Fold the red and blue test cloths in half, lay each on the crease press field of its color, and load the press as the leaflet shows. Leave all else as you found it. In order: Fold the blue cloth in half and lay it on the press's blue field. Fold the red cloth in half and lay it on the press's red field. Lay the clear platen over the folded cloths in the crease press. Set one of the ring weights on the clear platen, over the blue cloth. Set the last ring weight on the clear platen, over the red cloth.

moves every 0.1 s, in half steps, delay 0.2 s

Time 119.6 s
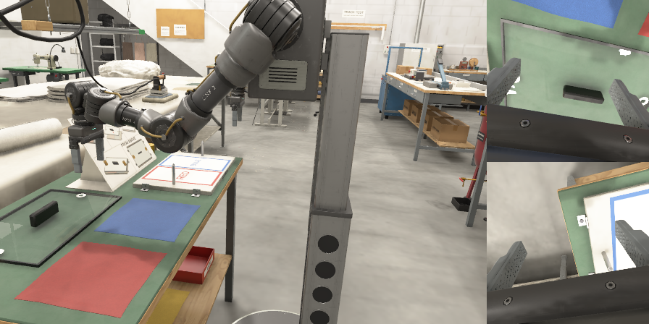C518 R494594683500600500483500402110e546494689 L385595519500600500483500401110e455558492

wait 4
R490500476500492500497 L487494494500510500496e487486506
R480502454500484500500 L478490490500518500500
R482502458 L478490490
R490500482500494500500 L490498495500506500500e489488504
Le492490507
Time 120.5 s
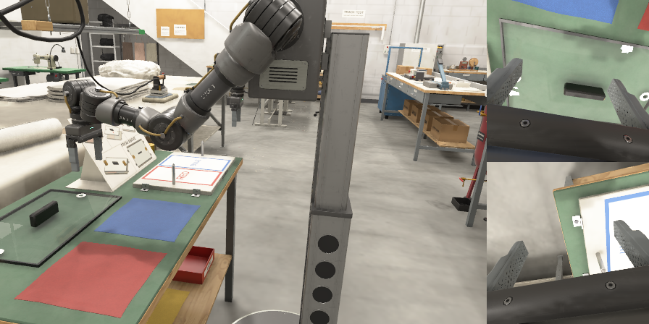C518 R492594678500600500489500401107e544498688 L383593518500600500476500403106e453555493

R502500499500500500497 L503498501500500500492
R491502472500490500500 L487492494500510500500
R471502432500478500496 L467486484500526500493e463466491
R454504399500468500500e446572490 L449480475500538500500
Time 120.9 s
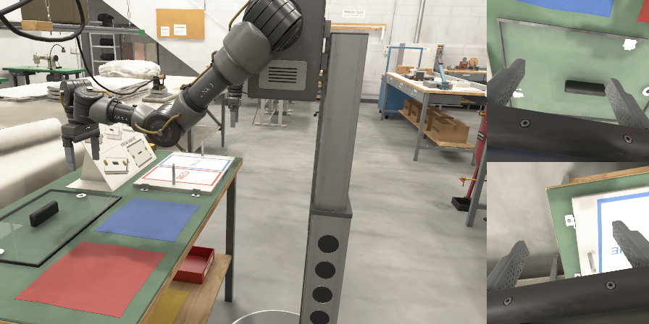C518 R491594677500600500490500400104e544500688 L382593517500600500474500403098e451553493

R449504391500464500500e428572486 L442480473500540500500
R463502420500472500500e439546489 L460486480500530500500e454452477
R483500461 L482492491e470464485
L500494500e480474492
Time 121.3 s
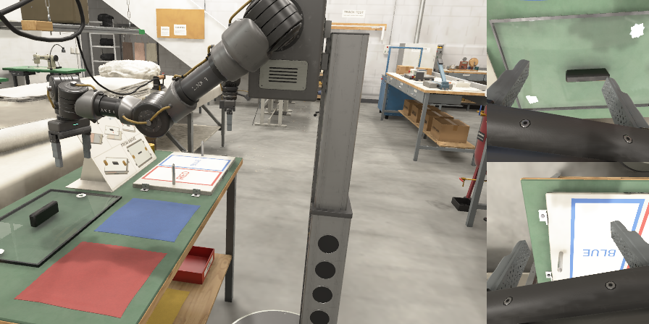C518 R483595658500600500512500401100e532512686 L373590513500600500452500412091e441544489

R505500503500500500495 L503496503500500500494e483478493
R492502475500492500500e474504498 L498496494500510500500e479476488
R472504434500478500500e432504491 L494496481500524500500e480474484
R464502423500476500500e420504487 L491496478502526499500e479472480
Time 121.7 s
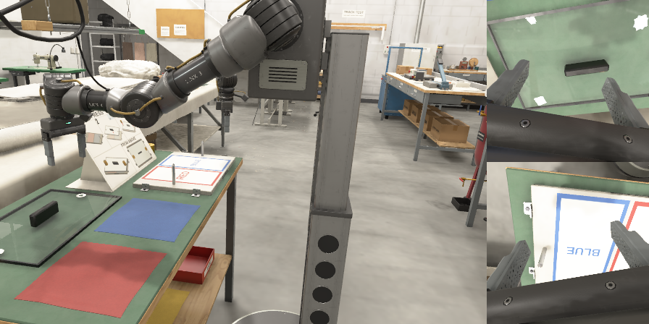C518 R482595656500600500515500401100e530513686 L372589513500600500448499414085e437539488

R478500453e449500492 L494498487502516499500e477466480
R495500485500496500500 Le472458478
Le472452480
Le474454479
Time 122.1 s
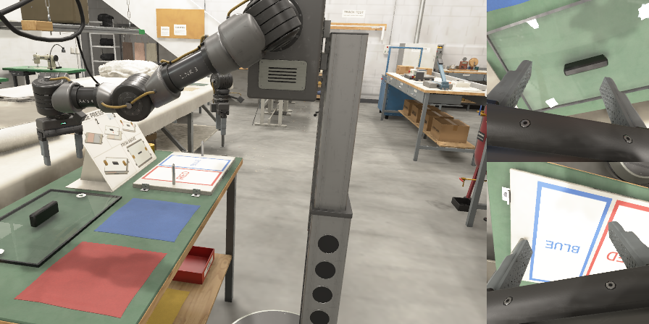C518 R476595644500600501527501404095e519513684 L370589509500600500437500422085e432532484

Le476454485
Le479456488
Le481454494
L499500498e484456497
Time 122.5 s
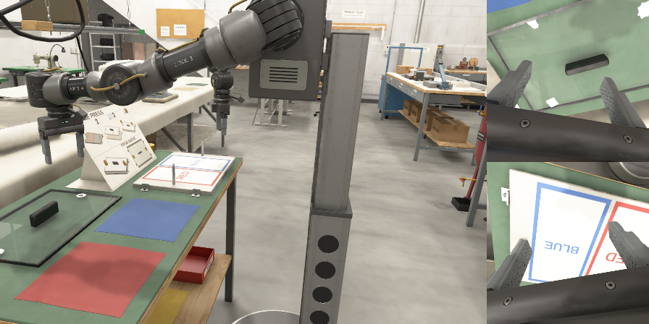C518 R477596645499600500527500404095e519513684 L371588510499600500437499422085e428523480

Le488462502
Le490462508
Le490464509
L499500498e494466513
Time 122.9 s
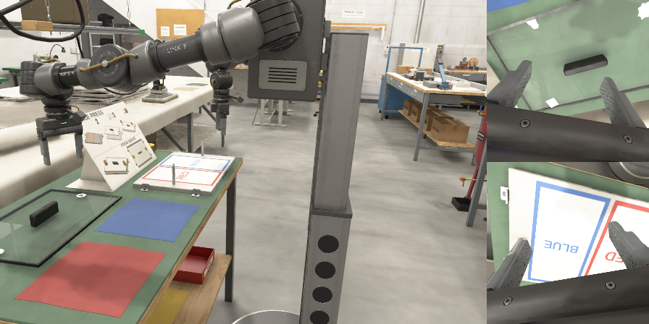C518 R477595645500600500527500404095e519513684 L371588510500600500437500422085e425516480

Le497470516
hold
Le498476520
hold
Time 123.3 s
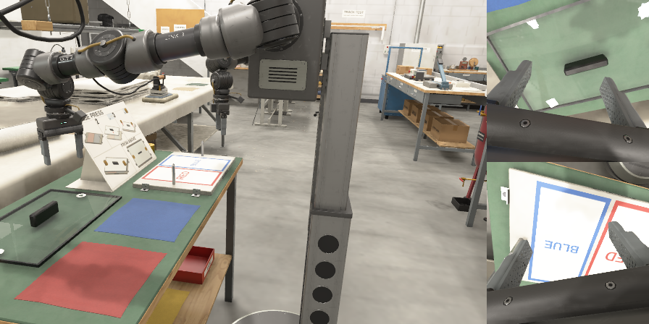C518 R477595645500600500527500404095e519513684 L371588510500600500437500422085e424510483

Le501476527
hold
hold
hold
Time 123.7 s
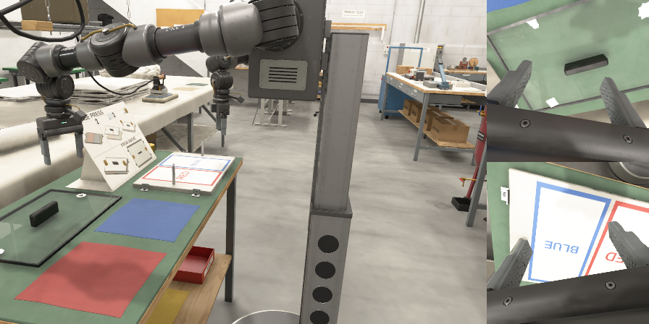C518 R477596645500600500527500404095e519513684 L371588510500600500437500422085e424506487

hold
hold
Le499492511
R500500500500500500496 L500500500500500500496e495486497
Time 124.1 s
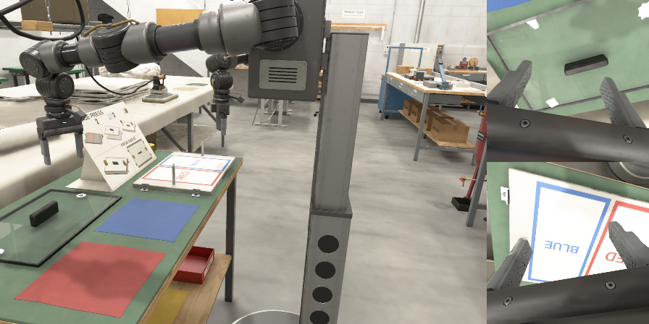C518 R477596645500600500527500404095e519513684 L371588510500600500437500422085e424506487

R490500476499492498500e470502493 L511502494500510500500e487486456
R474502441499480498500e429504482 L532506481499524498500e482490409
R460504410500470500496e394506468 L554516467499534496497e485498385
R454502393503466501500e377504454 L556514465500538500500e493496389
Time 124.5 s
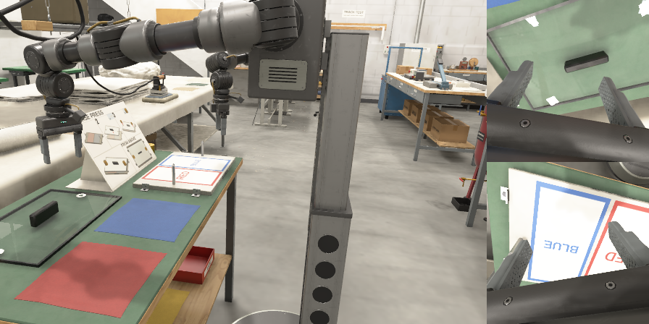C518 R476596642500600499530499405091e513514683 L372588510499600500434499425081e422504479

R451502385500462500496e367498441 L568514463500542500497e498488399
R451502385500462500500e362488428 L575514467502542499500e499482410
R453504389500462500496e365476418 L579514472501542497496e504482423
R453504389500462500500e371468408 L577514472499542498500e508490434
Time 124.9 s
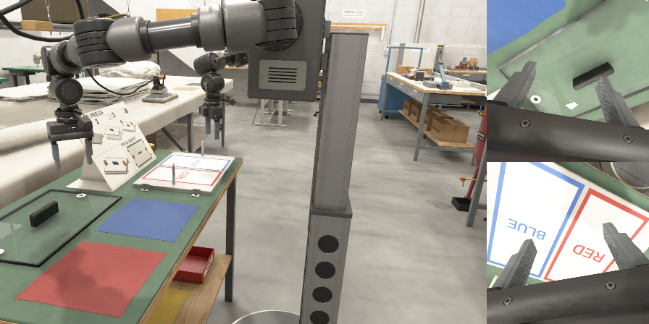C518 R467597621500600500552500415083e488513672 L383591503499600500417499445075e421502458

R453504389500462500496e377460397 L575516471500544500497e510500442
R452504387500464500500e388452390 L572516468500542500500
R450504388500464500495e401454385 L573516467501542497497
R453504389500464500500e422478385 L574516469501542497500
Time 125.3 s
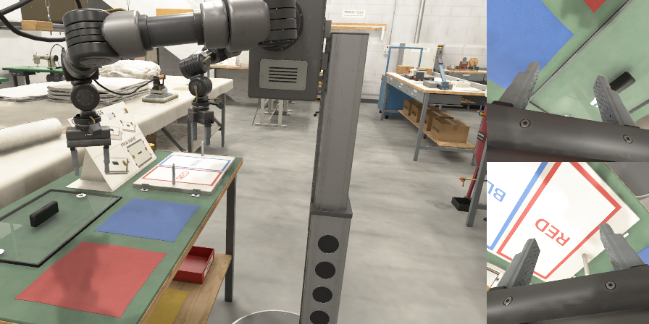C518 R457597600500600501572501431075e464506652 L398594498499600500404499471068e423501446

R453502389500462500497e438494390 L573516472500542500497
R452504387498462501500e450506388 L573514474500542500500
R451504390498462501496e459506389 L567514474500538500500
R454504393500464500500e467502395 L555512475500532500500
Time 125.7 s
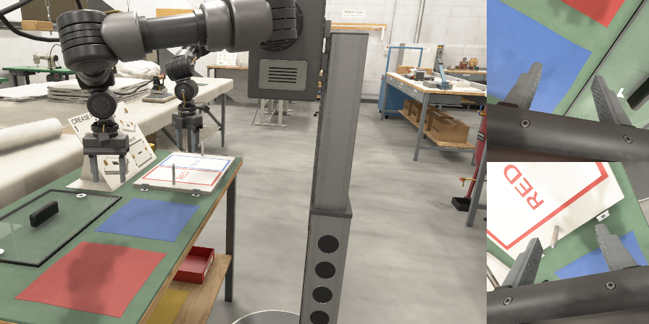C518 R448598578500600501587500451067e450503629 L413597491500600500400500499062e426503437

R458504400500466500497e474502397 L540510482500522500500
R463502415500472500500e482498415 L522504491499512498500
R474502441498480501500e490500438 L508500499499504498497
R485500469 L501498502500500500497
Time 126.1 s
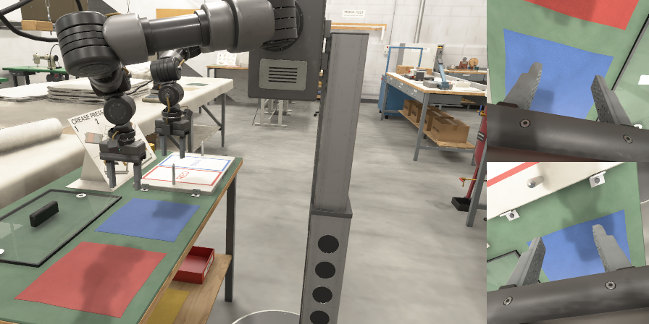C518 R439599557500600501596500474060e445504609 L423599487499600500402499519062e427504433

L499498503500500500497
L501500502
R501500502500500500500
hold
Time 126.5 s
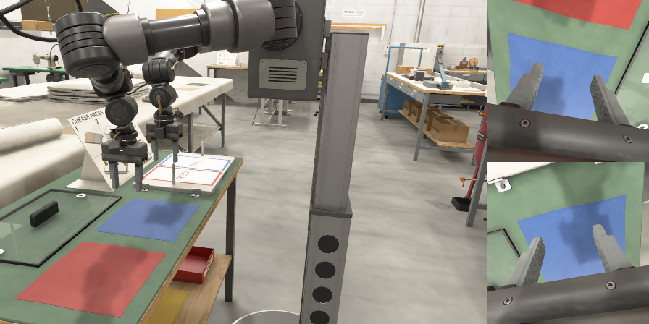C518 R436599551500600500598500480060e444503605 L423599487500600500402500520059e427504433

hold
R498528494500500500496 L502528506500500500497
R496560489500500500489 L502560512
R496592482 L504592518500500500493
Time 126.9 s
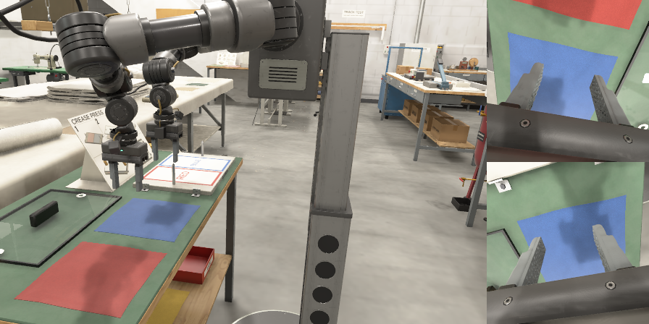C518 R436600551500600500598500480060e444504604 L423600487500600500402500520056e427505433

R495606478500500500494 L502606520500498500487
R494614477 L505614522
R497608478501498502497e522570451 L506610519501498502497e513570540
R499592484e521556455 L506592517501500502500
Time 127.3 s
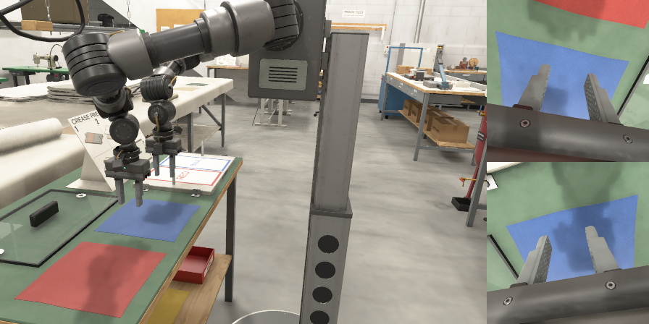C518 R435618548501600500598499480043e447519597 L424618491501600500402501519043e429519440

R498570488 L504570511
R498546494 L503544508
R499526498 L501526502
R500510500 L501510502
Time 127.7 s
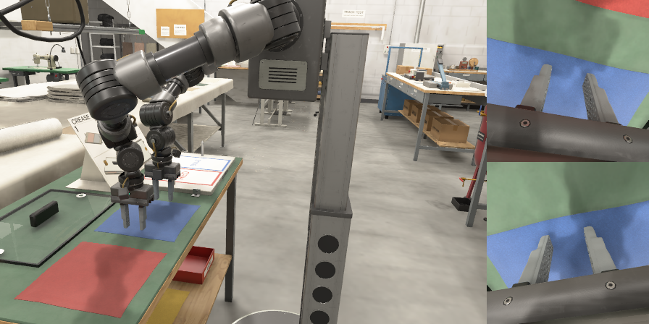C518 R434635544500600501598500481040e451529589 L425635493500600500402501519040e431529446

R500506500 L500506500
hold
L500506500
hold
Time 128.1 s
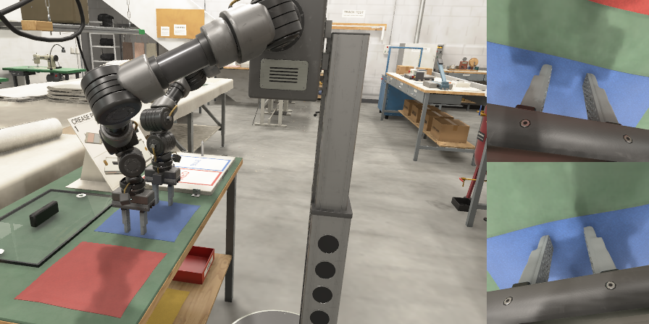C518 R434637544500600501598500481040e451529589 L425637494500600500402500519040e431529446

R500506500500500500490 L500506500500500500490
R500504500
R500504500498500501490 L500506500502498499490
R500504500498500501490 L500504500502498499490
R498504501500500500490 L500506500500498500490
R498504501500500500490 L500506500500500500490
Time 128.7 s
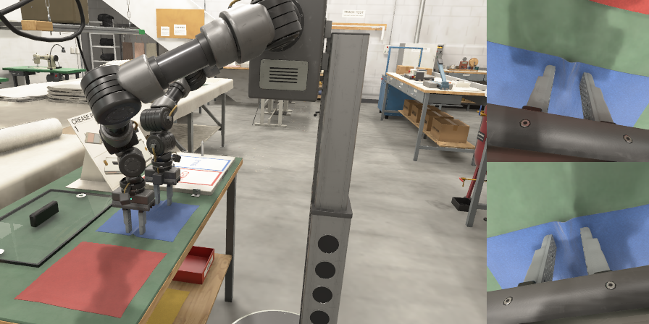C518 R435637544500600500598500481029e451529589 L425637494500600500402500519030e431529446

R498504501500498500490 L500506500500500500490
R499504503500498500490 L500506500502500499490
R499504503500500500494 L499506498500498500494
R498504501500500500495 L499506498500498500494
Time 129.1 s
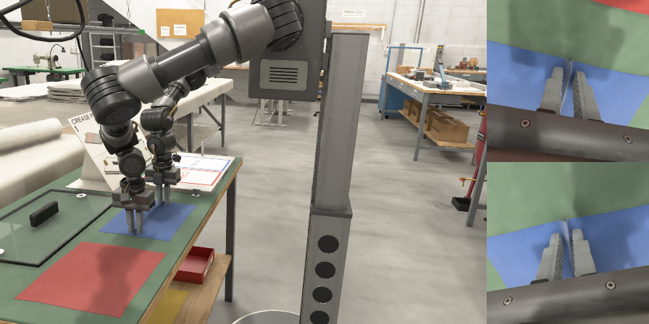C518 R435637544500600500598500482010e451529589 L425637494500600500402500518012e431529446

R498504501
hold
hold
R498480501 L497482499
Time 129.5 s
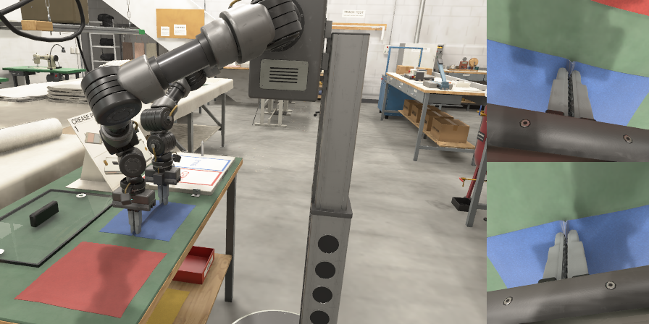C518 R435637544500600500598500482003e451529589 L425637494500600500402500518003e431529446

R498454501 L497456499
R498424501 L496424501
R500408500 L500406500
R504398501500502500500e476430523 L503396501500502500500e481432481
R508394497500504500500e477426520 L502394499499504498500e482426483
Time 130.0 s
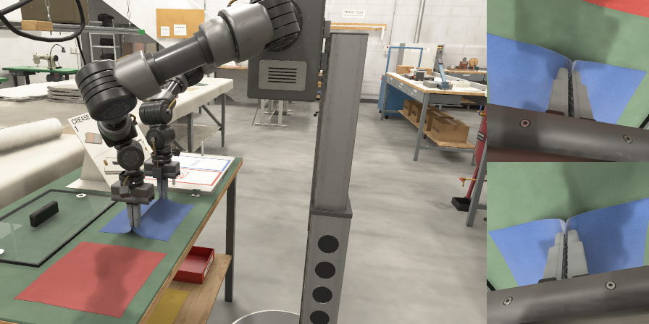C518 R434627544500600500598500482003e448521594 L424627494500600500402500518003e429522442

R515392495499510498500e480428517 L499392498499510498500e483424487
R521392493499514498500e485430513 L497392497499516498500e485426486
R532394487499520498500e486418503 L497394497500522500500e486414490
R539396483499526498500e488404489 L499396498499526498500e487404494
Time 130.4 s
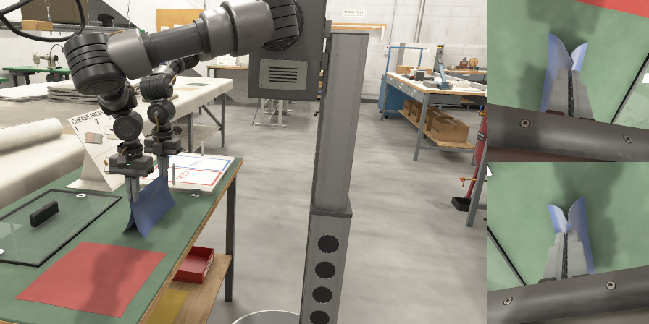C518 R436606544500600500597500478003e444507598 L425606494500600500402500522003e426507439

R548400480499530498500e491404480 L499400498499530498500e489400499
R551412477502532499500e496412474 L499412498499532498500e497408503
R553434474502534499500e499430466 L500434500500534500500e500426506
R554454472499536498500e503456465 L499454503500534500500
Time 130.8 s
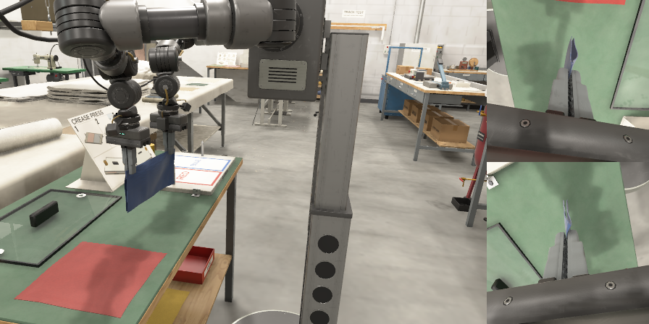C518 R444585540500600499592500461003e442489595 L424585493500600500408500539003e424489438

R553478470499536498500e502486468 L501478504500536500500
R551490468499534498500e501502466 L499490504500534500500
R543498471500530500500 L502498506500530500500
R534500476500524500500 L501500504500524500500
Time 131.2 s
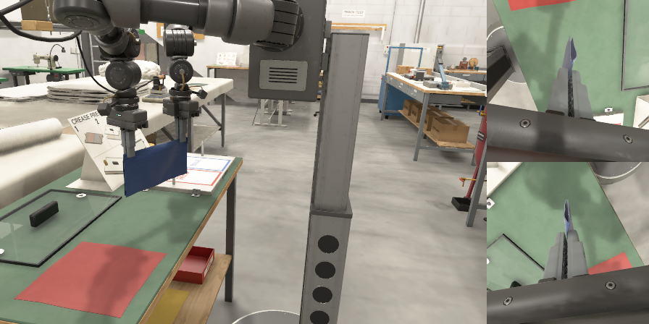C518 R455577535500600500580500440003e443483588 L424577493500600500420500560003e424482439

R521500487500514500500
R509500495 L501500502500506500500
hold
hold
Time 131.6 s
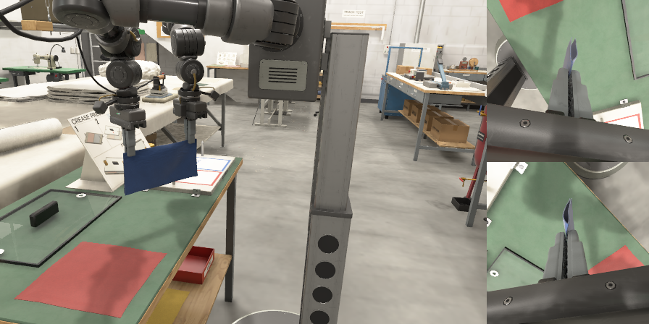C518 R461577531500600500571500429003e443484584 L424577494500600500429500571003e424482439

hold
hold
hold
hold
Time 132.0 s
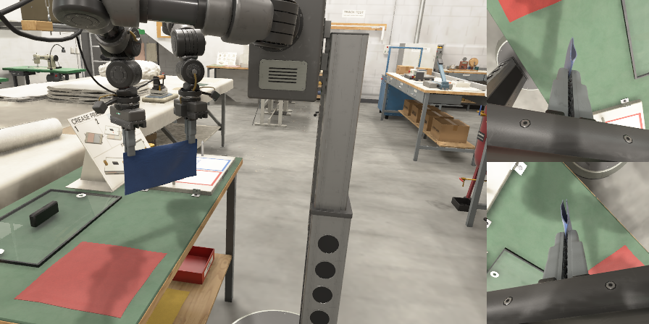C518 R460577531500600500571500429003e443484584 L424577494500600500430500571003e424482439

B500500499
B502500493
B505500483
B508500471
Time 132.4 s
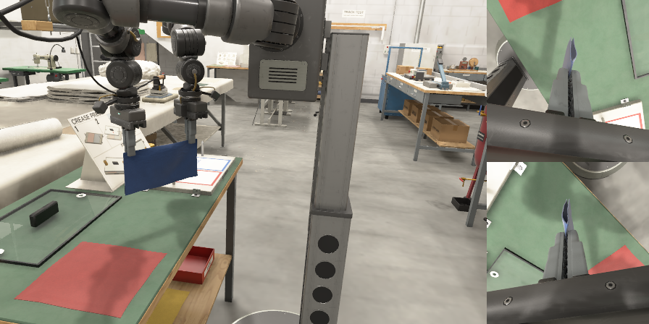C518 R460577531500600500571500429003e443484584 L424577494500600500430500571003e423482440

B511500461
L496500506 B513499452
R500500504 L498500505 B516499444
B518499437
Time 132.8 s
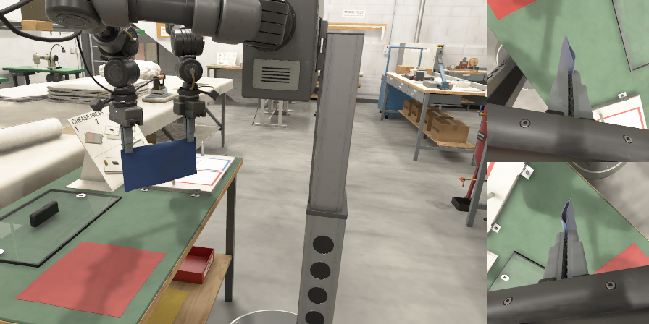C518 R458577539500600500564500423003e445484595 L418577505500600501436500577003e411482454

R502500504500502500500 B520499430
L499500503 B521499425
B522498420
B523498417
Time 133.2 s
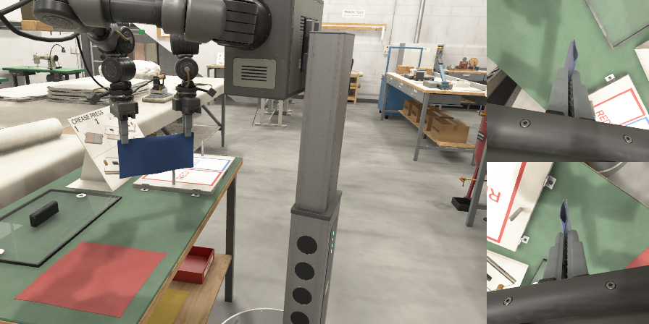C518 R454577557500600500548500412003e453485615 L409577532500600500452500588003e392482483

B524498416
B524498418
B524498416
B522498419
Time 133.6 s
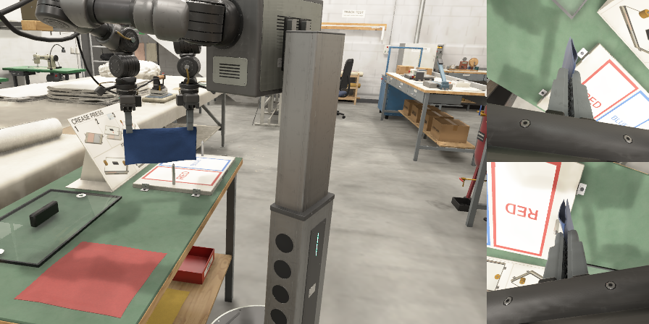C518 R454577580500600500526500403003e467485637 L405577567501600500474500597003e376482524

B522498423
B520498428
B518498436
B516499442
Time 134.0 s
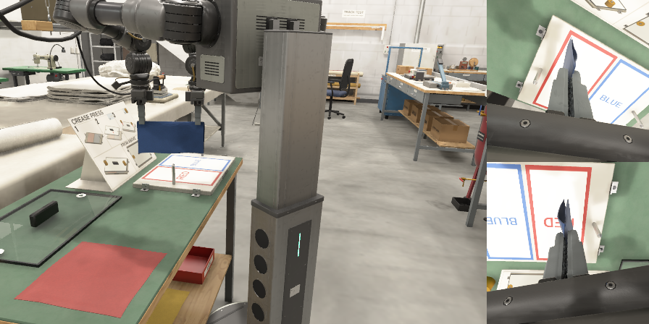C518 R460577602500600500503500400003e485485654 L408577600501600500497500600003e371482564

B515499450
B512499459
R499498497 L500500496 B509499467
B506499478
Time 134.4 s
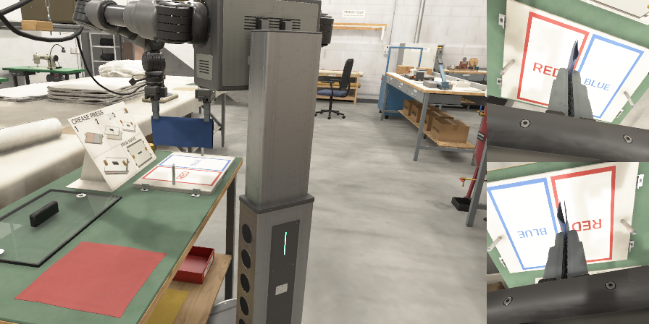C518 R467577616500600500487500401003e499485663 L415577622500600500513500599003e372482591

L499498496 B503499490
R499500496500498500500 L497498495
R497500495 L497498495500500500500
hold
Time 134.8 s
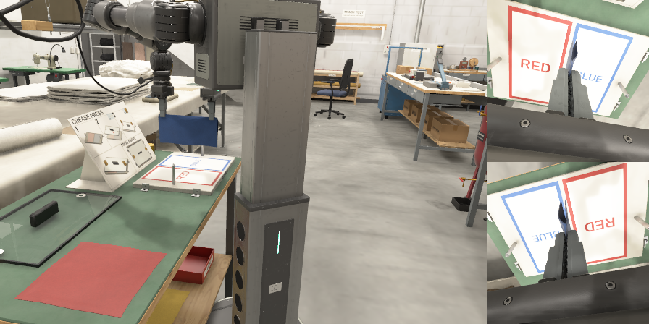C518 R469577620500600500482500402003e503484665 L419577629500600500518500598003e373482598

hold
hold
B500500500
hold
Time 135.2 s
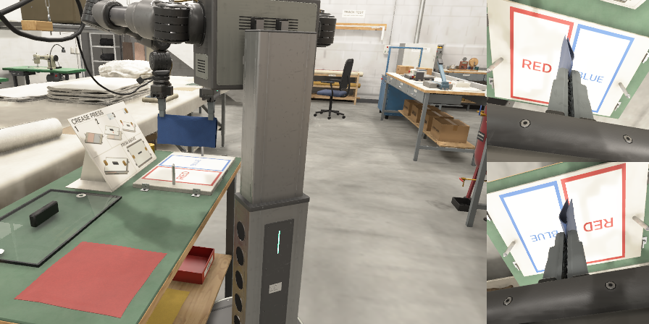C518 R469577620500600500483500402003e502485665 L418577629500600500518500598003e373482597

hold
hold
hold
hold
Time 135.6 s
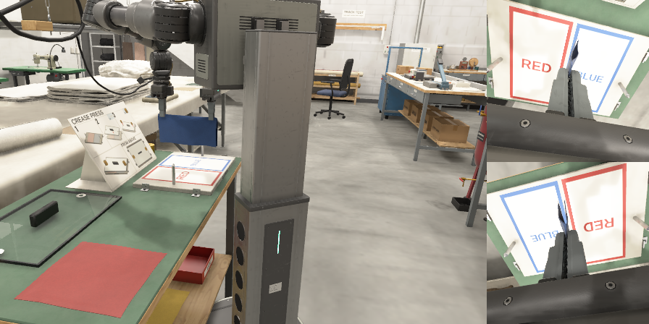C518 R469577620500600500483500402003e502485665 L418577629500600500518500598003e373482597

hold
hold
hold
hold
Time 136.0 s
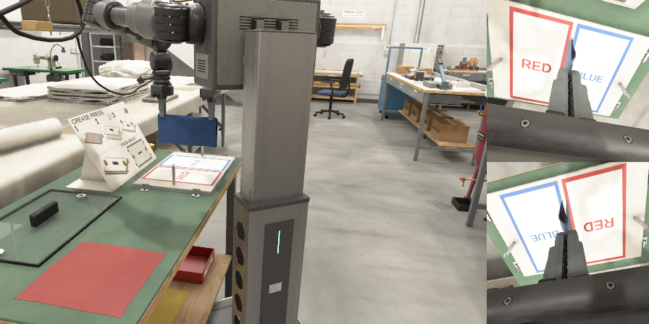C518 R469577620500600500483500402003e502485665 L418577629500600500518500598003e373482597

hold
hold
hold
hold
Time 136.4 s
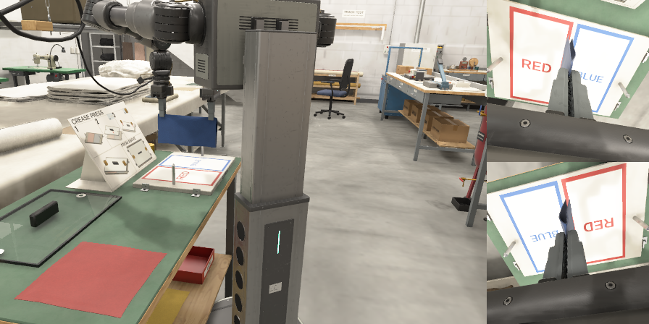C518 R469577620500600500483500402003e502485665 L418577629500600500518500598003e373482597

hold
hold
hold
hold
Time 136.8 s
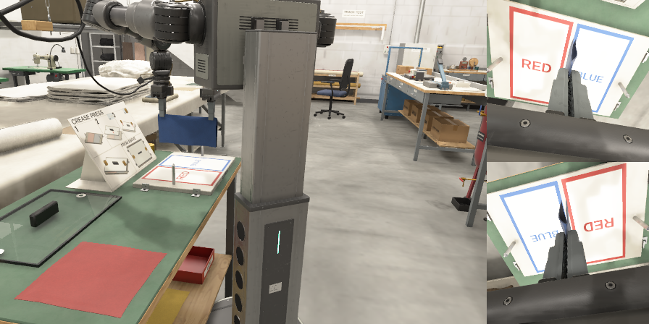C518 R469577620500600500483500402003e502485665 L418577629500600500518500598003e373482597

hold
hold
hold
hold
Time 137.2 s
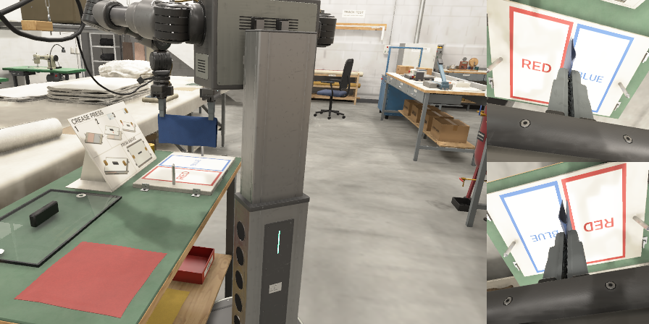C518 R469577620500600500483500402003e502485665 L418577629500600500518500598003e373482597

hold
hold
hold
hold
